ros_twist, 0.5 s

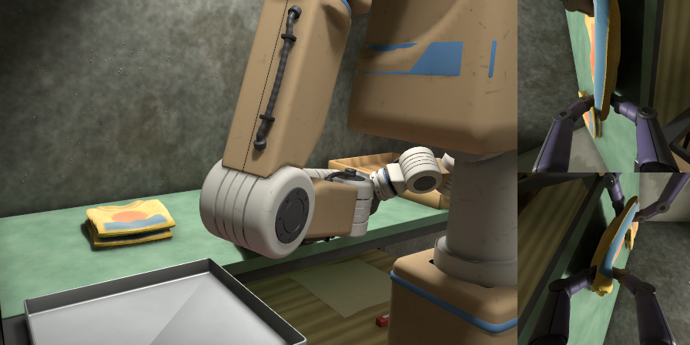R 343 63 864, 66 59 -47, 35 31 88, 5, tips 0 -12 144, 0 10 144. L 346 181 866, 86 -6 -50, -50 3 -87, 4, tips 0 11 145, 0 -10 145. Base. Camera -389 614 1175, 84 -49 -24, -51 -86 1

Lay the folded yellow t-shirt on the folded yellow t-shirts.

right_twist: {linear: {x: 0.030, y: -0.003, z: 0.059}, angular: {x: 0.00, y: 0.01, z: -0.06}}
right_gripper: {position: 0.000}
right_thumb: {thumb_x: 0.000, thumb_y: 0.000, thumb_z: 0.000}
right_index: {index_x: 0.000, index_y: 0.000, index_z: 0.000}
left_twist: {linear: {x: 0.036, y: 0.000, z: 0.061}, angular: {x: 0.00, y: -0.01, z: -0.04}}
left_gripper: {position: 0.000}
left_thumb: {thumb_x: 0.000, thumb_y: 0.000, thumb_z: 0.000}
left_index: {index_x: 0.000, index_y: 0.000, index_z: 0.000}
cmd_vel: {linear: {x: 0.000, y: 0.000}, angular: {z: 0.000}}
